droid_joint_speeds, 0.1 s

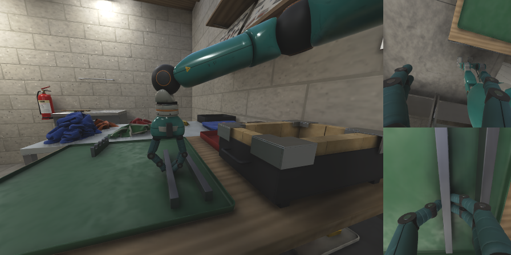R joints 106 52 -93 94 -85 70 -16, 521 -129 26, 2 0 -100, -19 -98 -1, 11, tips 0 -16 144, 12 12 146, -12 12 146. L joints 112 114 -59 125 -56 107 -46, 300 364 303, 0 0 -100, 0 -100 0, 126, tips 0 75 145, 12 -74 147, -12 -74 147. Torso joints 437. Base. Head -26 12. Camera 187 -40 209, 88 -43 -20, -43 -90 0

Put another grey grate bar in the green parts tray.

[0.01, 0.01, 0.00, 0.02, 0.00, 0.01, 0.01, 0.91, 0.000, -0.052, 0.016, 0.000, 0.047, 0.016, 0.000, 0.047, 0.016, 0.00, 0.01, 0.00, 0.01, 0.01, 0.00, 0.00, 0.00, 0.000, 0.000, 0.000, 0.000, 0.000, 0.000, 0.000, 0.000, 0.000, 0.000, 0.000, 0.000, 0.00, 0.00, 0.00]
